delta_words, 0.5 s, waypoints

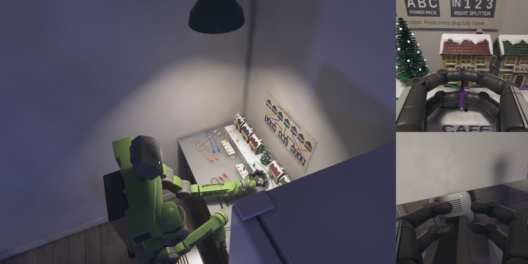R 24 1483 582, 0 100 0, 18 0 -98, 25, tips 18 -21 131, 18 20 130, -18 21 130, -18 -21 130. L 354 1429 972, 93 3 35, 35 1 -93, 0, tips 18 5 132, 18 -5 130, -18 -11 130, -18 11 130. Base. Camera 1532, -5 71 70, 100 7 0

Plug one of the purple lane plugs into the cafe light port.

R right 0i500500500m500500500r500500500 L right 3 down 4 near 8 tipaway 0t501480482i500528475m500527479r500472479 B500500500
